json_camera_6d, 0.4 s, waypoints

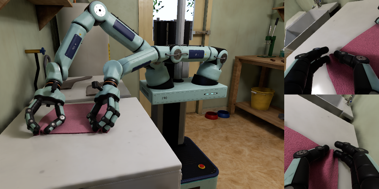R -359 121 674, 8 80 -60, -88 -23 -42, 14, tips 0 -18 174, 15 18 176, -15 18 176. L -157 114 688, -10 80 -60, -86 23 46, 12, tips 0 18 174, 15 -18 176, -15 -17 176. Camera 346, -1 -95 -31
{"right": {"position": [-0.359, 0.121, 0.674], "rotation": [0.475, -0.559, -0.680, -0.876, -0.228, -0.424], "gripper": 0.014, "thumb": [0.000, -0.018, 0.174], "index": [0.015, 0.018, 0.176], "middle": [-0.015, 0.018, 0.176]}, "left": {"position": [-0.157, 0.114, 0.688], "rotation": [-0.507, -0.557, -0.657, -0.856, 0.233, 0.462], "gripper": 0.012, "thumb": [0.000, 0.018, 0.174], "index": [0.015, -0.018, 0.176], "middle": [-0.015, -0.017, 0.176]}}

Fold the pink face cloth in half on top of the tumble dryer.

{"right": {"position": [-0.356, 0.123, 0.677], "rotation": [0.529, -0.540, -0.655, -0.845, -0.264, -0.465], "gripper": 0.005, "thumb": [0.000, -0.013, 0.173], "index": [0.015, 0.015, 0.176], "middle": [-0.015, 0.014, 0.176]}, "left": {"position": [-0.160, 0.117, 0.690], "rotation": [-0.554, -0.543, -0.631, -0.826, 0.264, 0.498], "gripper": 0.004, "thumb": [0.000, 0.012, 0.173], "index": [0.015, -0.014, 0.176], "middle": [-0.015, -0.013, 0.176]}}
